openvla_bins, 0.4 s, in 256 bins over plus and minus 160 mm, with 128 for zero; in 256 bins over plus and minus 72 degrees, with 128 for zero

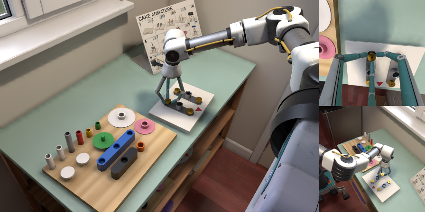R 40 -26 1171, -6 73 68, 82 -35 45, 28, tips 0 -21 198, 17 10 198, -17 10 198. Base. Camera 830, 7 -73 -69

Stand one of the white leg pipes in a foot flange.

99 114 78 128 126 126 50 128 124 129 135 132 130 122 132 130 128 128 128
